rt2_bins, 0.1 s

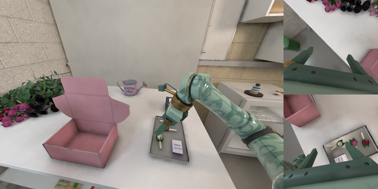R 437 -253 1052, 34 27 -90, 64 -77 1, 92. L 618 436 1085, 50 -1 -87, -1 -100 1, 110. Base. Head -24 27. Camera 167 -38 1359, 81 -37 -45, -41 -91 0

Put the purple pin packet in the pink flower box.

0 119 115 119 124 132 137 43 128 128 128 128 128 128 0 128 128 128 128 128
